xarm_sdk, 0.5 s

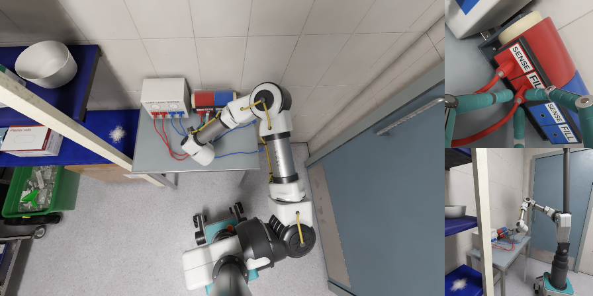R 662 -95 65, 84 -27 -47, -5 -90 44, 18, tips 0 -16 200, 14 8 200, -13 8 199. Base. Camera 150 -20 943, 34 -10 -93, -28 -96 0
arm.set_servo_cartesian([662.2, -94.8, 65.1, 136.9, -50.1, 32.8])
arm.set_gripper_position(90)
arm.move_thumb(0.0, -15.5, 199.7)
arm.move_index(13.7, 7.8, 199.7)
arm.move_middle(-13.4, 7.9, 199.3)
base.move(0.0, 0.0, 0.0)

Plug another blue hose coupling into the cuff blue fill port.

arm.set_servo_cartesian([641.8, -92.6, 91.6, 139.7, -48.5, 26.1])
arm.set_gripper_position(87)
arm.move_index(13.7, 7.7, 200.0)
arm.move_middle(-13.6, 7.4, 199.3)
